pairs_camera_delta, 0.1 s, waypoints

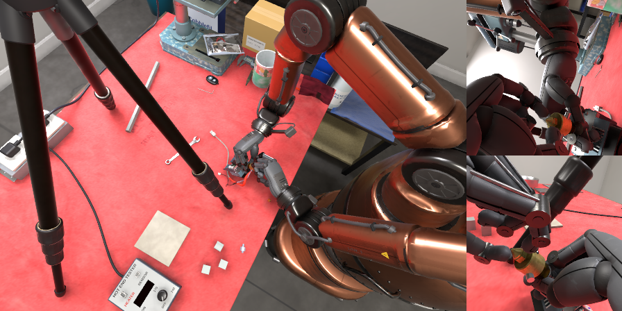R 39 45 693, 4 93 37, -94 16 -31, 0, tips 13 41 101, 19 36 103, 4 31 99, -8 37 47. L 60 34 655, -63 -11 77, 15 96 25, 7, tips 15 -25 91, 15 -54 92, 5 -37 62, -8 -34 56. Camera 1466, 6 -41 -91

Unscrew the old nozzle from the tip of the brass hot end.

R: position x=+0 y=+0 z=+0 rotation rx=+0.3 ry=-0.3 rz=+0.1 thumb thumb_x=+11 thumb_y=+29 thumb_z=-20 index index_x=-10 index_y=-23 index_z=-16 middle middle_x=-1 middle_y=-7 middle_z=-5 ring ring_x=+0 ring_y=-1 ring_z=+0 | L: position x=+0 y=+0 z=+0 grip=+1 thumb thumb_x=+0 thumb_y=+1 thumb_z=+0 index index_x=+1 index_y=+0 index_z=+0 middle middle_x=+0 middle_y=+0 middle_z=-1 ring ring_x=+0 ring_y=+0 ring_z=+0
